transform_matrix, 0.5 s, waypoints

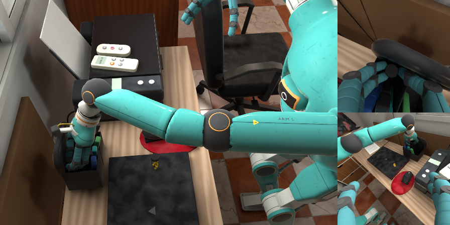R 374 -141 355, 47 62 -62, 69 -70 -17, 126, tips 0 -75 146, 12 74 147, -12 74 147. L 772 90 105, 44 18 -88, 38 -93 0, 17, tips 0 15 146, 12 -20 147, -12 -17 147. Camera 550 596 883, -6 -64 -77, -100 9 0
right matrix: 0.541 0.695 0.475 0.374 0.353 -0.699 0.622 -0.141 0.764 -0.169 -0.623 0.355; gripper: 0.126; thumb: 0.000 -0.075 0.146; index: 0.012 0.074 0.147; middle: -0.012 0.074 0.147
left matrix: 0.815 0.377 0.439 0.772 0.330 -0.926 0.183 0.090 0.475 -0.004 -0.880 0.105; gripper: 0.017; thumb: 0.000 0.015 0.146; index: 0.012 -0.020 0.147; middle: -0.012 -0.017 0.147

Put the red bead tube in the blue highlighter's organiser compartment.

left gripper: 0.026; thumb: 0.000 0.019 0.146; index: 0.012 -0.025 0.147; middle: -0.012 -0.022 0.147
